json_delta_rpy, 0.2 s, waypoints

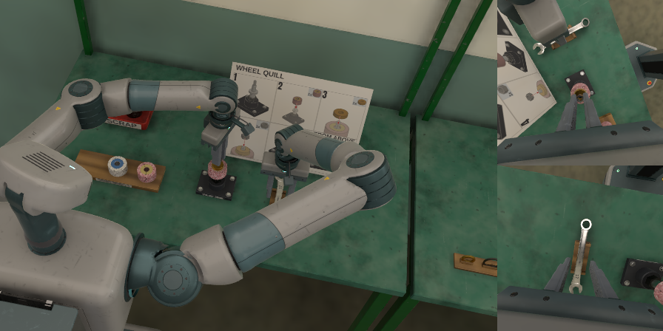R 531 -429 53, 0 0 -100, 0 100 0, 47. L 552 -241 148, -1 0 -100, -95 32 1, 16. Base. Camera -379 -376 1442, 58 3 -81, 17 -98 8

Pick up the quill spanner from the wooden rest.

{"right": {"position": {"x": -0.4, "y": -0.5, "z": -14.3}}, "left": {"position": {"x": -0.5, "y": 1.9, "z": -5.8}, "grip": 0.05}, "base": {"forward": 0.5, "left": -0.3, "turn_left": 0.0}}
